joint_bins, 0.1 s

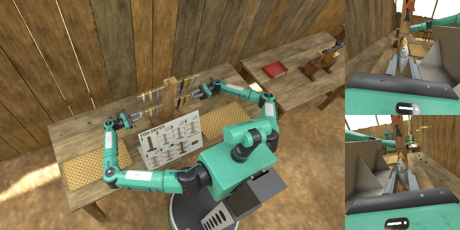R joints 65 48 -83 78 -6 61 -109, 646 -158 173, -1 100 0, 100 1 4, 26. L joints 59 53 -73 71 -11 73 -106, 646 263 172, 0 -100 0, -100 0 -3, 26. Torso joints 591. Base. Camera -146 547 1481, 45 -31 -84, -46 -88 8

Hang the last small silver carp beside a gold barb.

129 126 127 128 129 126 128 52 128 127 128 130 128 125 129 52 128 128 128 128
